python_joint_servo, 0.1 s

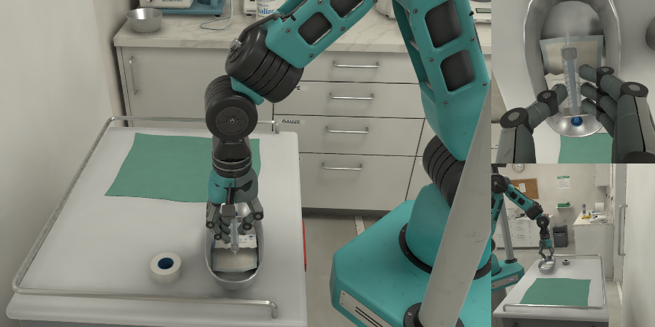R joints -54 21 122 0 38 4, 245 307 981, -1 -1 -100, 65 76 -1, 10, tips 0 -12 120, 19 12 122, 0 13 122, -19 13 122. Camera -222 696 1533, 62 -54 -57, -66 -75 0
arm.servo_j([-0.937, 0.359, 2.134, -0.001, 0.660, 0.074])
arm.gripper.move(0.010)
arm.move_thumb(0.000, -0.012, 0.120)
arm.move_index(0.019, 0.012, 0.122)
arm.move_middle(0.000, 0.013, 0.122)
arm.move_ring(-0.019, 0.013, 0.122)

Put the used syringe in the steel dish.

arm.servo_j([-0.945, 0.376, 2.142, -0.001, 0.636, 0.080])
arm.gripper.move(0.000)
arm.move_thumb(0.000, 0.002, 0.114)
arm.move_index(0.019, 0.003, 0.119)
arm.move_middle(0.000, 0.005, 0.119)
arm.move_ring(-0.019, 0.005, 0.119)
